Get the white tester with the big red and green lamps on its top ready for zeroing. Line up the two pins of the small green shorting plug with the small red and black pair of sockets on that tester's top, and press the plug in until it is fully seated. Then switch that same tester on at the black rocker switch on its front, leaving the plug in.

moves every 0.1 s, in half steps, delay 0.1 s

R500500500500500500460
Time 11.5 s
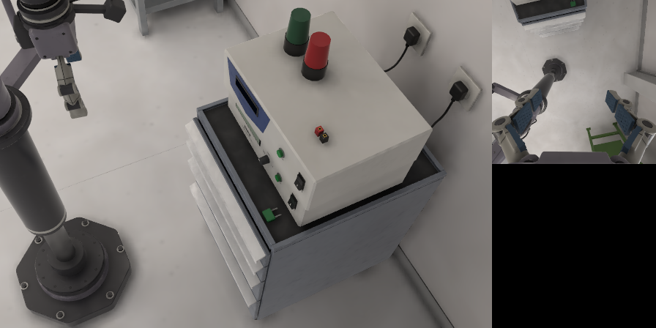C558 R448668391508600496524494403106

R504508500500492500460
R511520502501482498460
R521536503500468496465
R530552504499456495500
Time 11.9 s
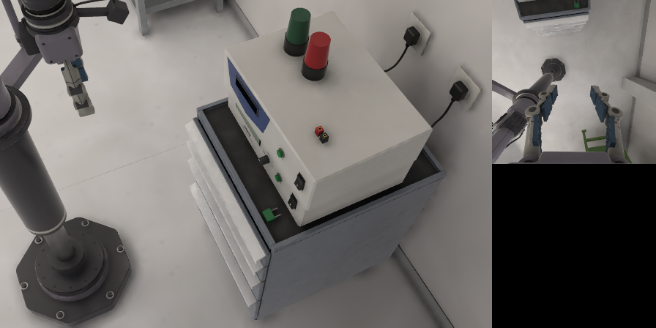C558 R450671391510599497533494406058

R537564504498444492500
R544574505499434490500
R546580504496430491500
R548580505493428489500
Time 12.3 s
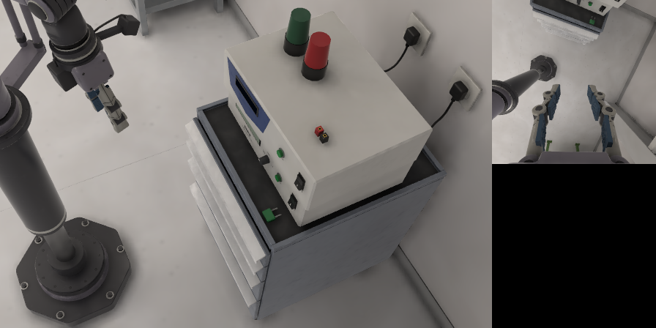C558 R459687392516599501570489430050

R547580507492428486500
R547580507492428486500
R547580507490430485500
R548580505489430484500
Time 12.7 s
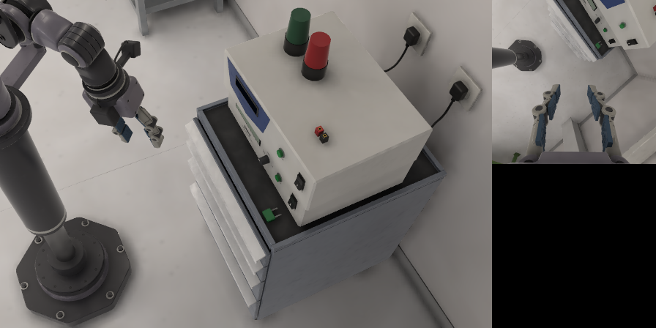C558 R469705393524597506595477477050

R546580504487430483500
R546580504485430482500
R548580505485430482500
R547580507483432481500
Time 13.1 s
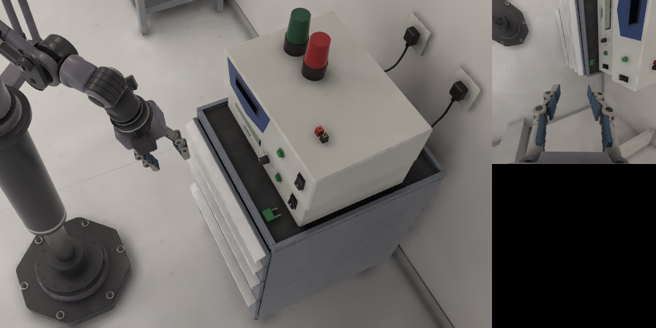C558 R480723394533594511588465531050

R545580506480432479500
R546580504480432479500
R548578505478434478500
R546578504477436477500
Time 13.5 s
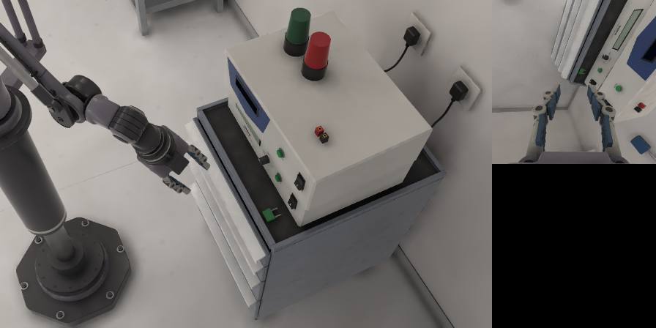C558 R491741396541590517554461575050

R545580506474436477500
R545580506474436477500
R545580506473438475500
R546578504473440475500
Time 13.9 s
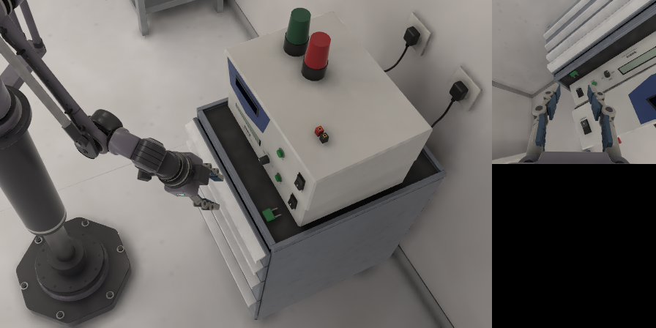C558 R501759397548585521505473596050

R542570504474444477500
R535560504477454479500
R526546504481466484500
R517530503487476490500
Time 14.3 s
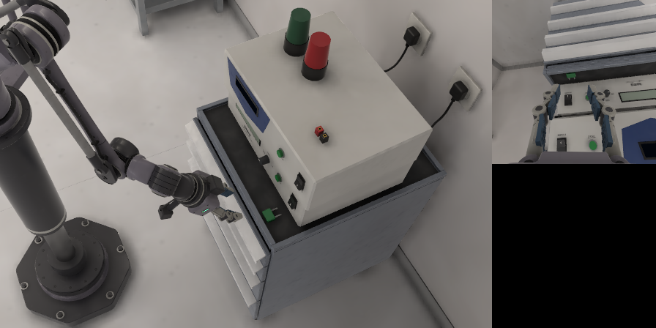C558 R510774398553581525465494593050

R509518501492486493500
hold
hold
R502500501
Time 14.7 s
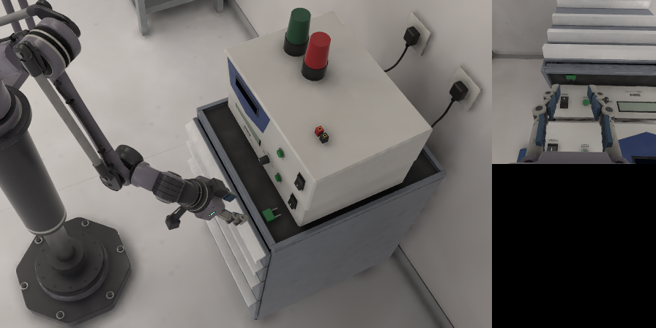C558 R511777398555580526457500590050

R516512505
R533526511501500498500
R547536514502498497500
R555542517
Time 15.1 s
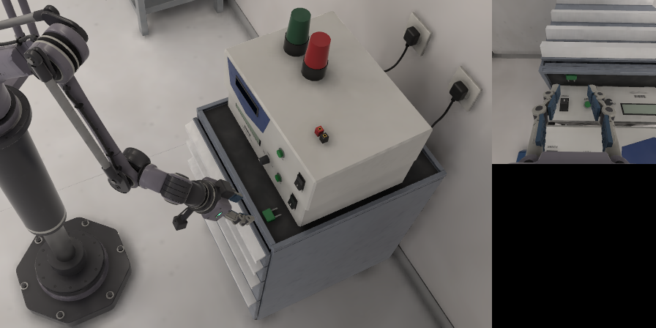C558 R516781400555579527457500590050

R554546518501498498500
R548544517
R535536512501500498500
R521532508
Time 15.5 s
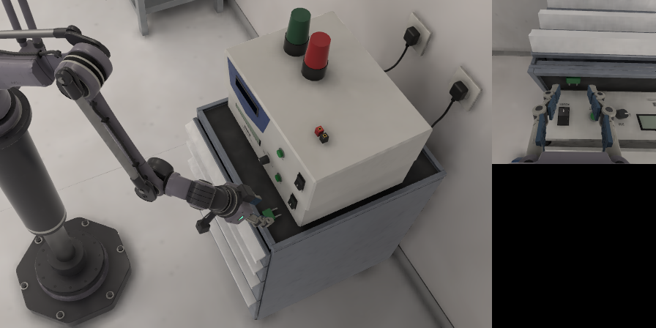C558 R528791403556578528455500589050

R511528504
R507524504
R503514502
hold
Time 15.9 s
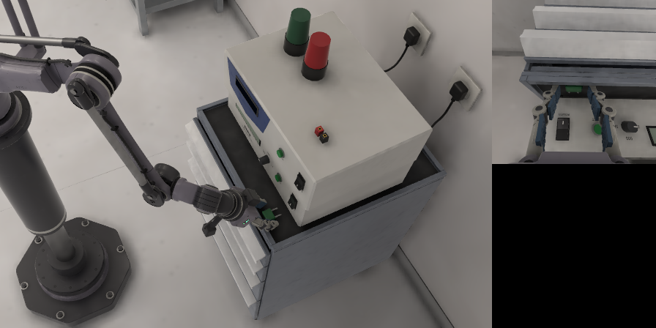C558 R530796404556578528455500590050

hold
R500500500500500500460
R500500500500500500460
R500500500500500500460
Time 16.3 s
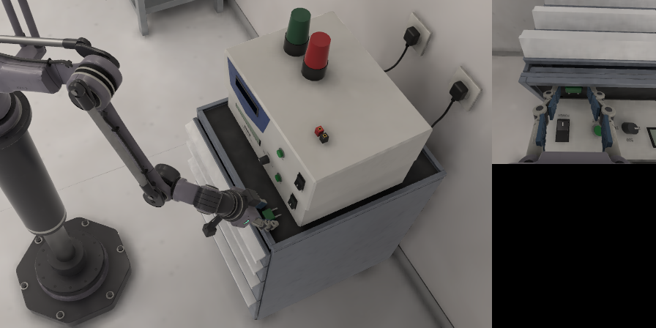C558 R530797404556578528455500590042

R500500500500500500467
hold
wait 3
R495478497
R488456493502502501500
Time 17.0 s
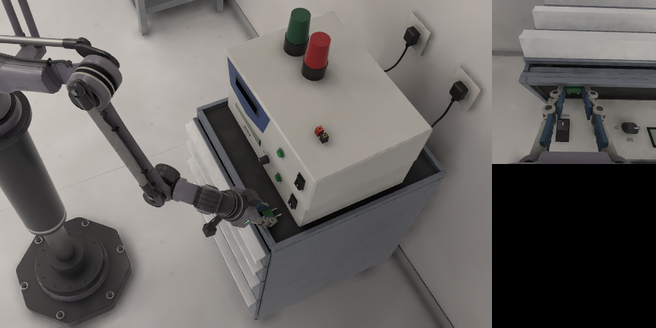C558 R530797404556578528456500590030

R483446490508512502500
R482444491515522506500
R480440490523532512500
R478438489531542514500
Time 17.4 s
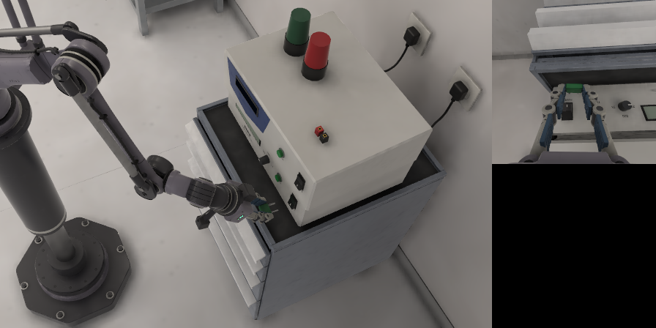C558 R527785403556578528464493593030

R482434491539550516500
R487428495543554518500
R490424497544556519500
R494424499545558518500
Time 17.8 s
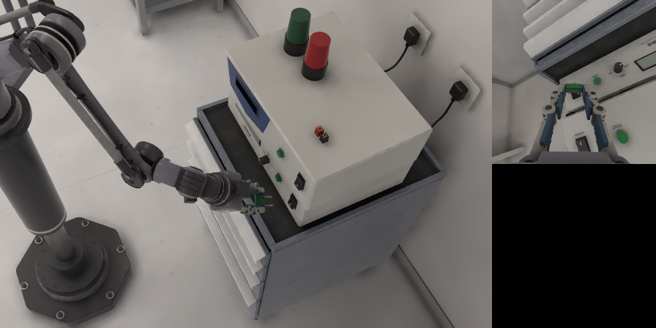C558 R523770401557577529501464593030

R496424500545558518500
R497424501545556518500
R500424500545556518500
R502426501547556519500
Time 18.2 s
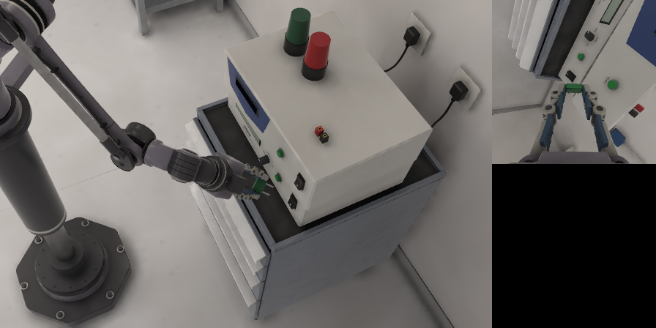C558 R522753401558575530544439566030

R502426504547556519500
R504426505548554517500
R508430507548554517500
R512432507549554520500
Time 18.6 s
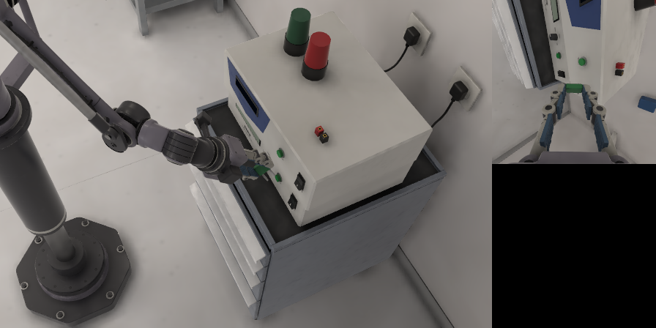C558 R522737401560573532572433517030

R517436510549554520500
R524444514550552518500
R534452520552552519500
R546460528552550519500
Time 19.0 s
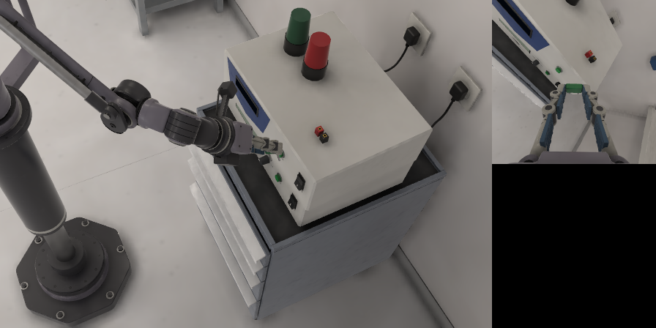C558 R525723403563570534577449463030

R565480536548548517500
R578498544545542515500
R578506544539536512500
R570510539532530510500
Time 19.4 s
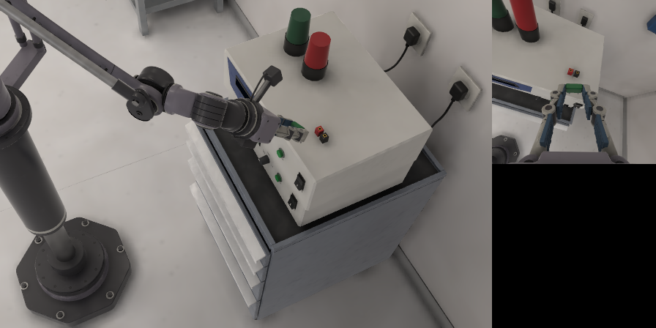C558 R539718411566566536562480424030

R551510528522520506500
R533506519516512505500
R515502509508506502500
hold
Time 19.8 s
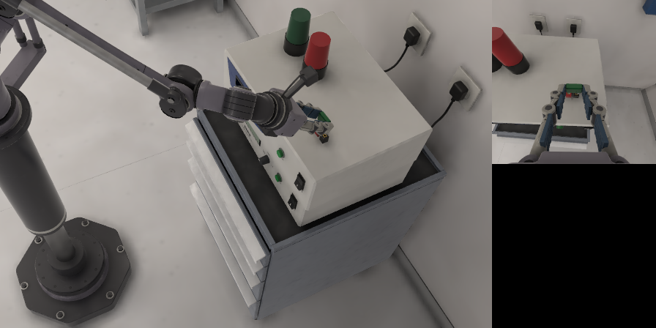C558 R551719418568563537549499413030

hold
R500500500
hold
R500506500
R497514501
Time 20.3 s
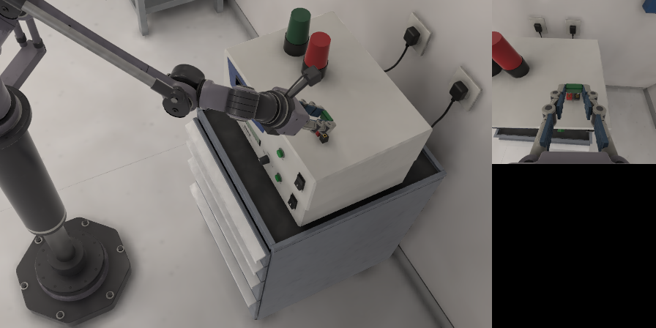C558 R551719418568563537548500412030

R497516501
R498514499
R500510500
R500508500
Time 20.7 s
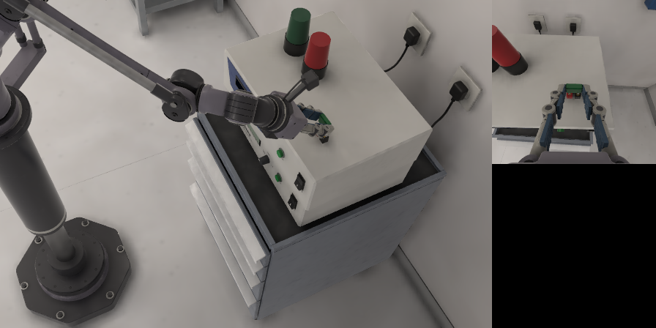C558 R551723418568563537548500412030

R502506501
R502506501
R502508501
R500510500
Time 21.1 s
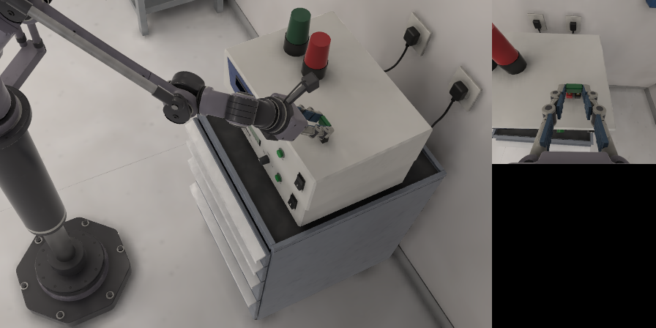C558 R551724418568563537548500412030

R500508500
hold
hold
R500512500
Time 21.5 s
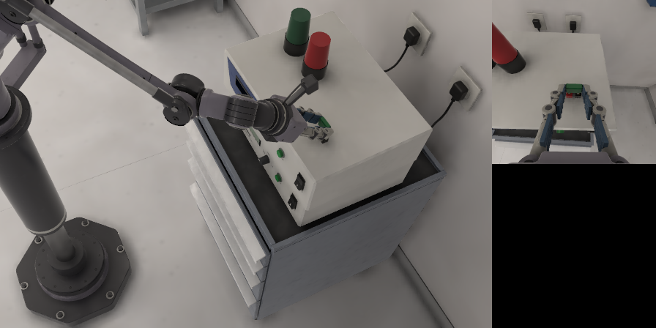C558 R551725418568563537548500412030

R500520500
R500522500
R500524500
R500522500499500502500
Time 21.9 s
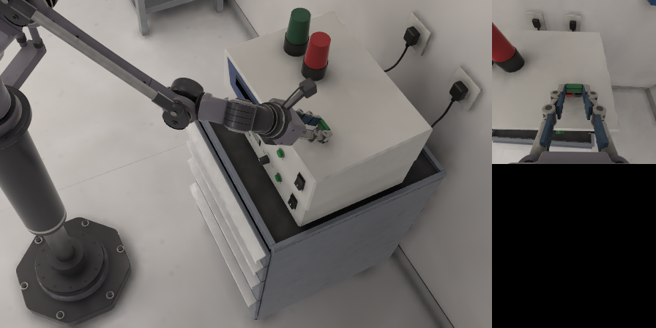C558 R551728418569562538548500412030

hold
hold
R502506501
R502500501
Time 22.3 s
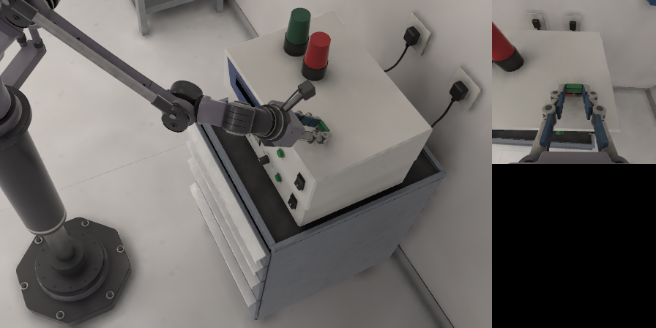C558 R551728418569561538548500412030

R500498500
R500498500
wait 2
R500498500500500500520
hold
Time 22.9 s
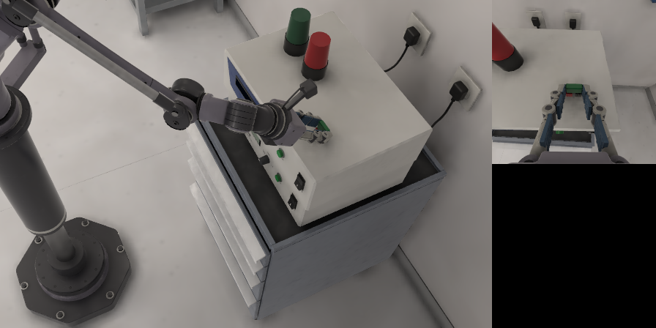C558 R551728418568563537548500412030

hold
hold
hold
hold
R490496494
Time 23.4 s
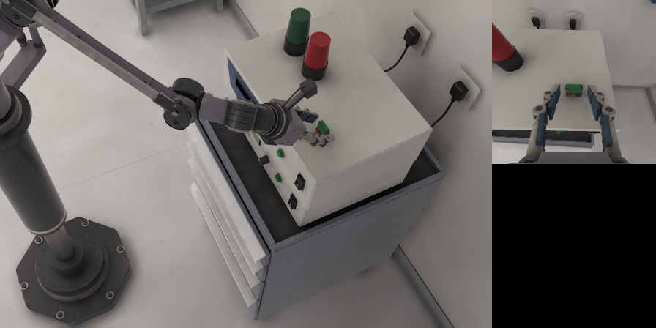C558 R551728418568563537548500412050

R471488483
R452490464498500503460
R439502443496500507460
R438522428495500509460
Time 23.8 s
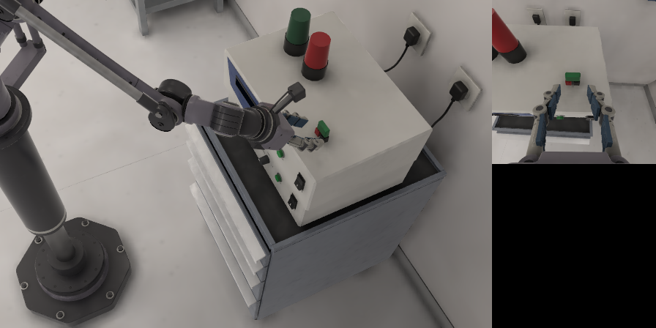C558 R544726413567564536548500412042

R445540425496500511467
R462562438495500513500
R486584457494500510500
R504590477496500507500
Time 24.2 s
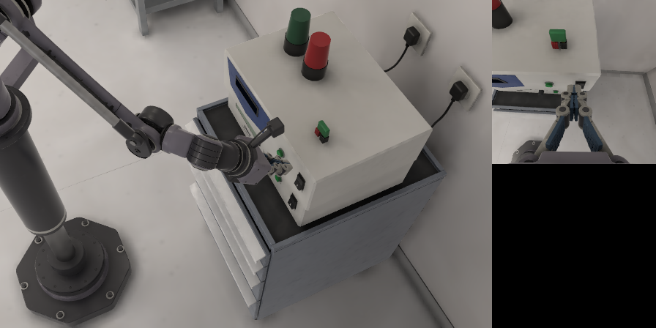C558 R533737398562571534548500412000

R514580492497500505500
R519558500
R519530507
R520510510
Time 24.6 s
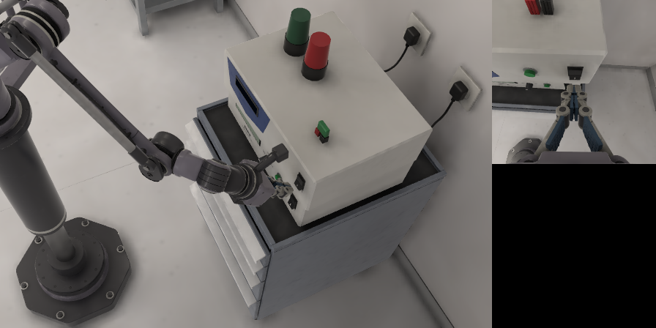C558 R537752396560573533548500412000

R520502510
R515500506
R507498504
hold
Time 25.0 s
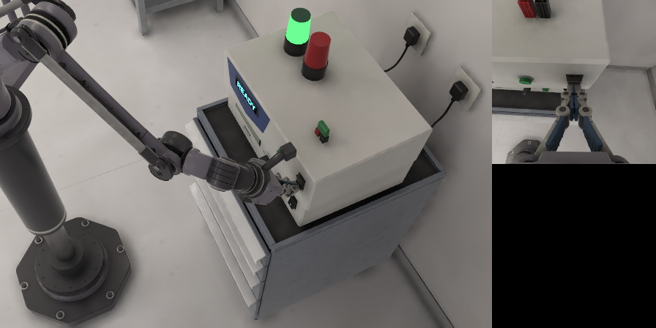C558 R540753398560573532548500412000

hold
R484492492
R466482482500500500540
R454460475500500500540
R454436475500500500540
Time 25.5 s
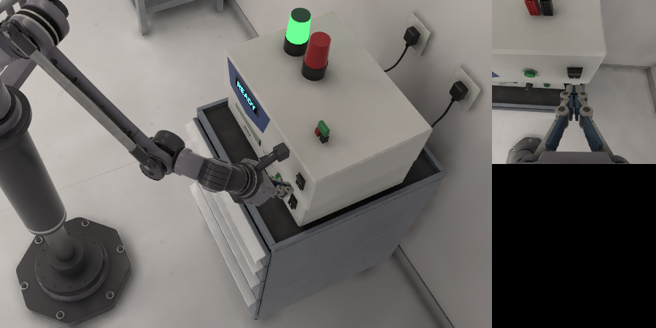C558 R535750395560573532548500412008

R458424477500500500540
R466426480500500500540
R476440486500500500540
R484460492500500500530
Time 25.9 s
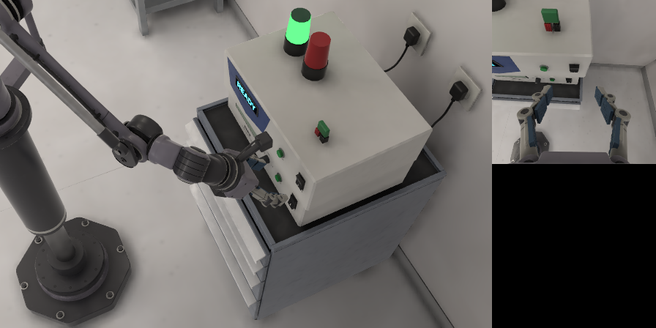C558 R526734391560573532547500412089

R492480498
hold
hold
hold
hold
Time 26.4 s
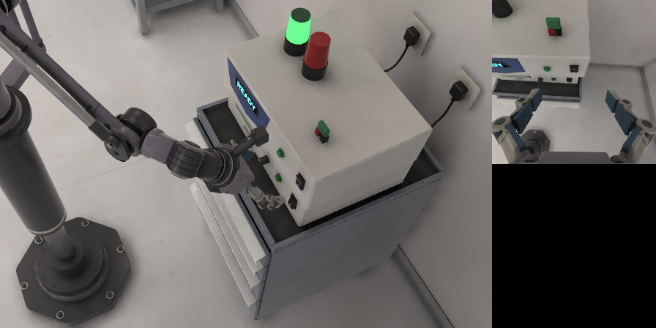C558 R525730390560573532548500412106

hold
hold
R498500499
hold
R500500500
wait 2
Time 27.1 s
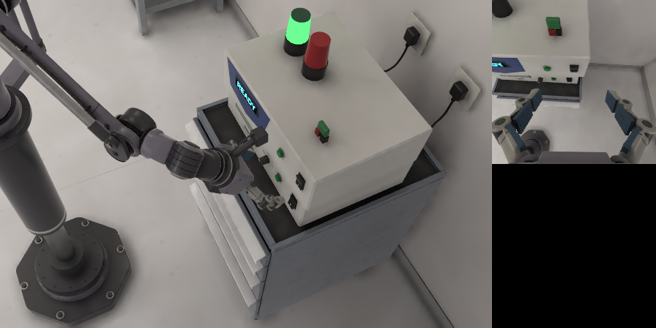C558 R525730390560573532548500412106

hold
hold
hold
hold
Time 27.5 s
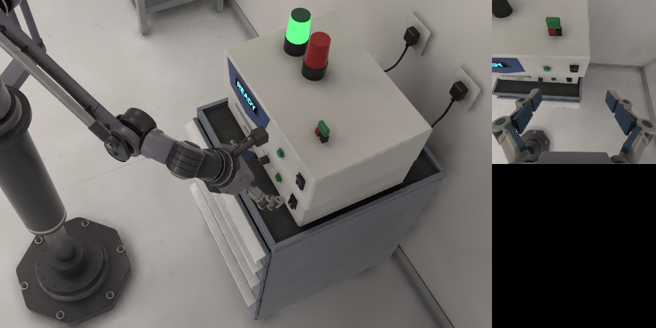C558 R525730390560573532548500412106

done
